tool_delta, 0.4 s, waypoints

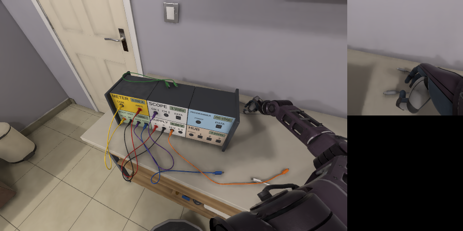R 370 518 529, -47 84 28, 52 0 85, 10, tips 14 23 90, 15 56 91, 5 36 62, -8 34 56, -18 33 50. Base. Head -22 47. Camera 1365, 0 73 68, 100 0 0

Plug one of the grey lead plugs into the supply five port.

R499503514500500500499t500500501r499500500l500500500 B500500500
